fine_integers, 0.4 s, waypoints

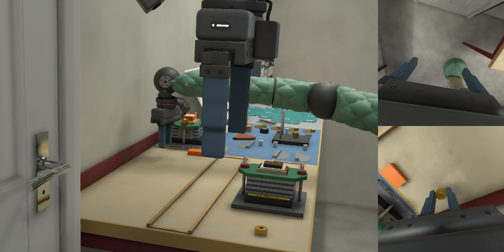R 1003 -529 51, 0 0 -100, 24 97 0, 27. L 606 469 320, 0 0 -100, 0 -100 0, 110. Base. Camera 513 951 422, 26 -95 -19, -96 -28 4
100274,-52923,5133,3739,31182,9,2651,60567,46906,32035,31411,2,-27,11000,0,0,0

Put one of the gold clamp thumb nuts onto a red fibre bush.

90081,-43231,11986,-1094,31412,94,0,60504,46904,32063,31412,4,-18,11000,2,3,5
